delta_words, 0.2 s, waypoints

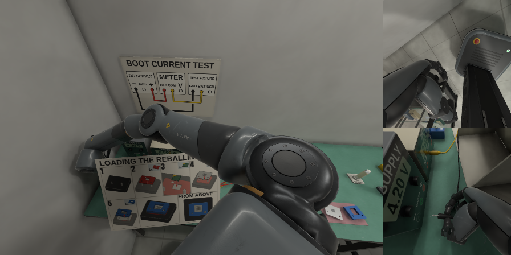R -323 645 372, -24 78 58, 81 49 -32, 0, tips 17 35 108, 25 57 109, 6 44 66, -13 42 58. L -200 723 -197, 92 39 -4, 38 -85 36, 29, tips 17 -15 108, 27 -77 109, 6 -44 75, -13 -40 67. Base. Head -43 45. Camera 1447, 0 70 71, 100 0 0

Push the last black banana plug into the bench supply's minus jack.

R down 4 away 10 tipnear 2 ccw 2t502504499i500497498m500500501r500500500 L right 0 open 1t500500500i500500500m500500500r500500500 B500500500 E501500
